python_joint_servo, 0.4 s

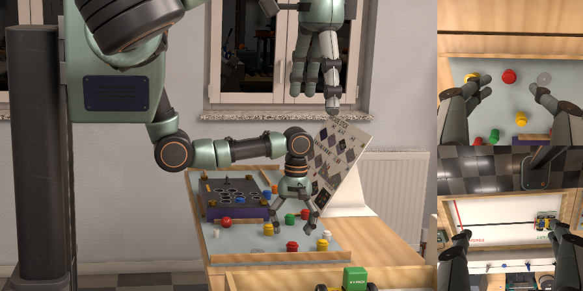R joints 28 97 125 -67 109 127, 330 -400 534, 0 0 -100, 0 100 0, 126, tips 0 -75 146, 12 74 147, -12 74 147. L joints 11 2 88 2 -99 -2, 480 247 82, 0 0 -100, -100 3 0, 63, tips 0 41 145, 12 -39 147, -12 -39 146. Torso joints 906. Base. Camera 101 -1175 649, 12 97 -23, 99 -12 2
right.servo_j([0.496, 1.701, 2.188, -1.171, 1.899, 2.222])
right.gripper.move(0.126)
right.move_thumb(0.000, -0.075, 0.146)
right.move_index(0.012, 0.074, 0.147)
right.move_middle(-0.012, 0.074, 0.147)
left.servo_j([0.195, 0.030, 1.531, 0.034, -1.726, -0.031])
left.gripper.move(0.063)
left.move_thumb(0.000, 0.041, 0.145)
left.move_index(0.012, -0.039, 0.147)
left.move_middle(-0.012, -0.039, 0.146)
torso.move(0.906)
base.move(0.000, 0.000, 0.000)

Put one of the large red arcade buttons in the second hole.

right.servo_j([0.497, 1.699, 2.188, -1.172, 1.901, 2.222])
left.servo_j([0.195, 0.029, 1.425, 0.032, -1.620, -0.034])
left.gripper.move(0.035)
left.move_thumb(0.000, 0.025, 0.146)
left.move_index(0.012, -0.024, 0.147)
left.move_middle(-0.012, -0.024, 0.147)
